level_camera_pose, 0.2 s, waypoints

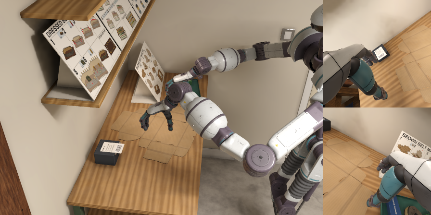R 92 1195 1874, -17 98 -8, -97 -16 19, 100, tips 22 -1 154, 30 118 155, 6 119 154. L -21 1045 1349, 4 100 -2, 98 -5 -21, 100, tips 21 1 154, 30 -118 155, 6 -119 154. Base. Camera 2149, 0 57 82, 100 0 0
R523799719483598492403484519100t500500500i500500500m500500500 L495761587504600498598495479100t500500500i500500500m500500500 B500500500

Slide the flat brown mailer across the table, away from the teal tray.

R523801718489599495403491523102t500498500i500501500m500501500 L492773593504600498597495476102t500502500i500499500m500499500
